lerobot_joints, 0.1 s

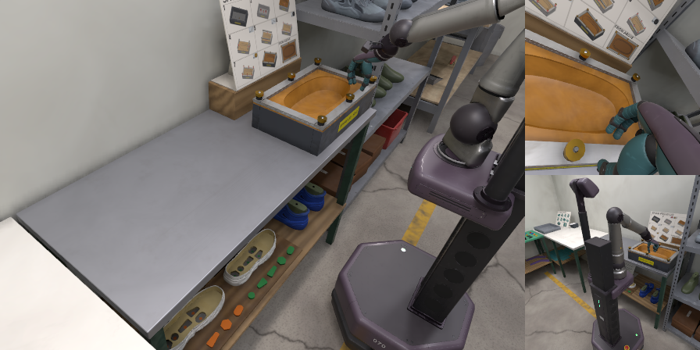R joints -46 -7 -52 125 -38 29 48, 442 -78 980, 0 0 -100, 89 -45 0, 37, tips 15 21 124, 23 73 125, 6 72 125, -10 40 66, -22 39 60. Torso joints 600. Base. Camera 57 1066 1509, 42 -64 -64, -81 -59 7
{"j1.pos": -46.4, "j2.pos": -7.1, "j3.pos": -51.6, "j4.pos": 124.6, "j5.pos": -37.9, "j6.pos": 29.2, "j7.pos": 48.3, "grip.pos": 38, "thumb_x.pos": 14.8, "thumb_y.pos": 20.7, "thumb_z.pos": 124.3, "index_x.pos": 23.3, "index_y.pos": 72.9, "index_z.pos": 125.2, "middle_x.pos": 6.2, "middle_y.pos": 72.3, "middle_z.pos": 125.3, "ring_x.pos": -10.1, "ring_y.pos": 40.5, "ring_z.pos": 65.9, "little_x.pos": -21.7, "little_y.pos": 39.0, "little_z.pos": 59.8, "t1.pos": 600.2, "forward.pos": 0.0, "left.pos": 0.0, "turn_left.pos": 0.0}

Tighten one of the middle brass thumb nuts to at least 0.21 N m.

{"j1.pos": -53.7, "j2.pos": -9.9, "j3.pos": -57.6, "j4.pos": 125.8, "j5.pos": -32.8, "j6.pos": 25.9, "j7.pos": 35.0, "grip.pos": 38, "thumb_x.pos": 14.6, "thumb_y.pos": 21.0, "thumb_z.pos": 124.3, "index_x.pos": 23.4, "index_y.pos": 72.9, "index_z.pos": 125.2, "middle_x.pos": 6.0, "middle_y.pos": 71.7, "middle_z.pos": 125.4, "ring_x.pos": -10.1, "ring_y.pos": 40.5, "ring_z.pos": 66.4, "little_x.pos": -21.4, "little_y.pos": 39.1, "little_z.pos": 59.9, "t1.pos": 599.9, "forward.pos": 0.1, "left.pos": 0.0, "turn_left.pos": 0.0}
